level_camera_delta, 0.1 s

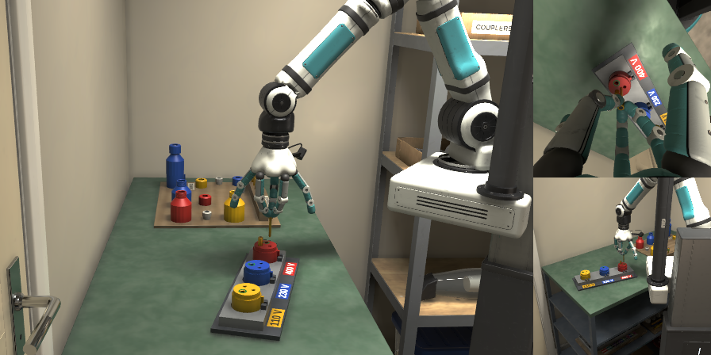R 30 431 1249, 0 100 1, -8 1 -100, 4, tips 0 -10 145, 89 -29 145, 5 7 146, -7 9 145, -89 -29 145. Base. Camera 581, 1 27 96, 100 -4 0

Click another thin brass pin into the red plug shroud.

R500509489500499500525t500534470i500500500m482474473r519474474l500500500 B500500500
